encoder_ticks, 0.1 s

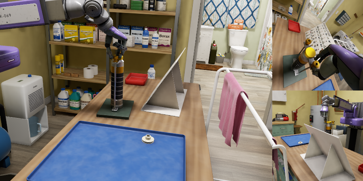R joints -8 99 47 24 -71 -42, 628 163 284, -1 -1 -100, 67 74 -1, 23, tips 14 28 122, 24 66 123, 6 67 123, -7 28 65, -17 30 57. Torso joints 705. Base. Camera 908 -838 503, -17 92 -34, 98 19 5
1960,3173,47,2322,1236,1567,23,14,28,122,24,66,123,6,67,123,-7,28,65,-17,30,57,705,0,0,2048

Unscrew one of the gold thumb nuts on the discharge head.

1899,3178,17,2097,1335,1968,30,15,24,121,24,71,123,6,70,122,-8,28,65,-16,31,57,705,0,0,2048
